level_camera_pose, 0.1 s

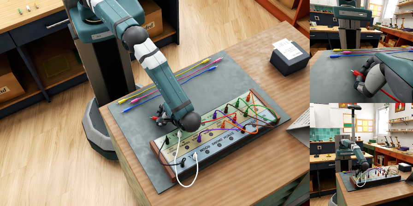R -75 1136 728, -59 81 3, 5 1 100, 2, tips 19 34 106, 18 57 108, 6 43 66. Base. Camera 1147, -6 81 58, 100 7 0
R481784432441581503505501600002t500500500i500500500m500500500 B500500500

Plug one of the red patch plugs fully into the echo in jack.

R481782432441581503505501600000t500506496i502492495m500500498
